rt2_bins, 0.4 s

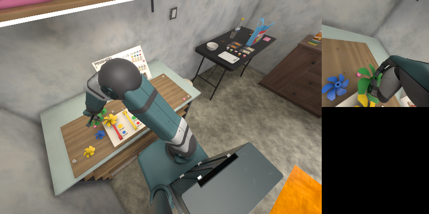R 500 357 106, 0 1 -100, 80 61 1, 4, tips 18 33 106, 18 59 108, 6 45 64. Base. Camera 1 139 752, 48 -27 -84, -49 -87 0

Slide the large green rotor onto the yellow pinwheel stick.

0 128 58 134 128 128 100 254 128 128 128 128 128 128 128 128 127 128 128 128
